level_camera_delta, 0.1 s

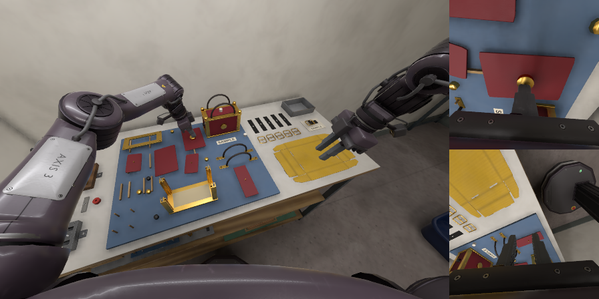R 300 373 302, -34 94 3, -8 0 -100, 27. L -155 542 550, 28 96 4, -29 5 96, 0. Base. Head 0 50. Camera 587, 0 77 64, 100 0 0

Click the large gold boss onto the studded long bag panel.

R500500500500500500500 L500499498499500500500 B500500500
